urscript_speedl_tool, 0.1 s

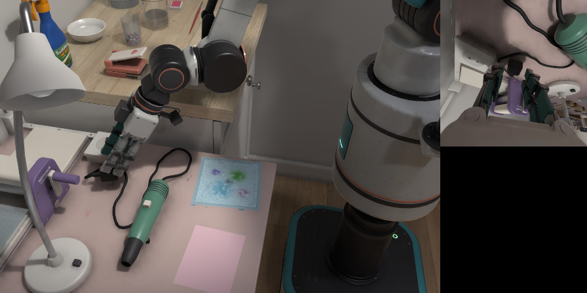R -233 647 671, -54 84 -11, 19 0 -98, 46. Camera 724, 0 68 74, 100 0 0

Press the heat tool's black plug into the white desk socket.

speedl(in_tool([0.000, -0.002, 0.064, 0.00, 0.00, 0.00]), a=5)
rq_move(158)
